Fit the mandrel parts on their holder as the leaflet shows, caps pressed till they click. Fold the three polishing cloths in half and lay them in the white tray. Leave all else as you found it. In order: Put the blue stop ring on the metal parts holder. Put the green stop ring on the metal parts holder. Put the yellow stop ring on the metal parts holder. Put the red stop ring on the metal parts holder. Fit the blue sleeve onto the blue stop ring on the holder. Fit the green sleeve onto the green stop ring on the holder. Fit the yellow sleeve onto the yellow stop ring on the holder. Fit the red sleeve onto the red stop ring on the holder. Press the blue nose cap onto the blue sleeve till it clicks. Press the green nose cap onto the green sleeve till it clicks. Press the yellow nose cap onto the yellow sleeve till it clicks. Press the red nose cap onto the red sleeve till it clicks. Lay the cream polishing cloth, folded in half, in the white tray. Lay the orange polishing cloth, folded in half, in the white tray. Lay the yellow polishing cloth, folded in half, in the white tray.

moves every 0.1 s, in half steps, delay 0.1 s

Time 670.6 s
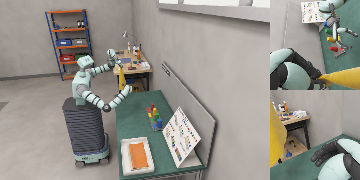C527 R465727701445562556571499570040t513513604i518565605m503566605e418736625 L451671740529592524436500577000t513468605i518458605m503458607e412683796

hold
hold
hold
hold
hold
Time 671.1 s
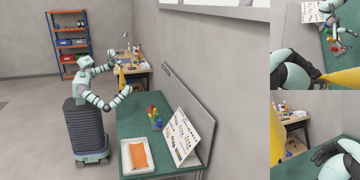C527 R465727701445562556571499570040t513513604i518565605m503566605e418736625 L451671740529592524436500577000t513468605i518458605m503458607e412683796

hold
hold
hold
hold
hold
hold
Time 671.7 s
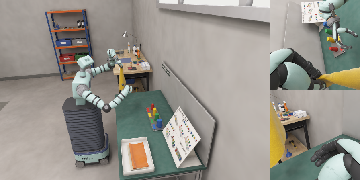C527 R465727701445562556571499570040t513513604i518565605m503566605e418736625 L451671740529592524436500577000t513468605i518458605m503458607e412683796

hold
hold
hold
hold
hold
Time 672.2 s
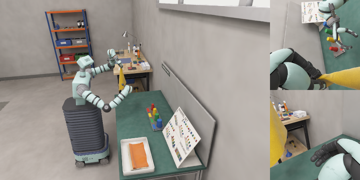C527 R465727701445562556571499570040t513513604i518565605m503566605e418736625 L451671740529592524436500577000t513468605i518458605m503458607e412683796

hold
R497496501500498500500t500502500 L496498501500502500500
R499496502t500507500i500497500m500499500 L494498500500506500500
R501494504501496503500t500502500i500498500m500498500 L494498498501508498500
R501492504501496503500t500505499i500497500 L492498498501510498500
R501492504501494503500t500498500i500500501 L492498499500512500500
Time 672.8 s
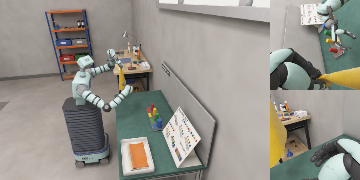C527 R465727702444561555570500572035t513517604i518564605m503565605e419735626 L450671740531592524439500579000t513468605i518458605m503458607e412684796

R503494505501494503500i500501500 L490496499500514500500
R502492507501494503500i500501500 L490498497500516500500
R502492507503494503500 L490498497500516500500
R503492505503494503500 L490498499500516500500
R503492505501494503500 L490498499500516500500
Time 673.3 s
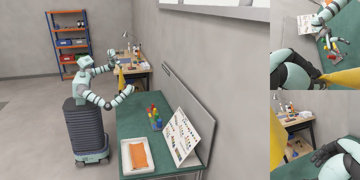C527 R466725703439559553566500575036t513516604i518564605m503564605e421733629 L449672739534592519450500587000t513468605i518458605m503458607e412686796

R502492507501494503500 L490498497500514500500
R502492507501494503500 L490498497500514500500e506516489
R503492505501494503500 L490498497500516500500
R503492505503496503500 L490498497500516500500
R501492504503496503500 L490498499500514500500
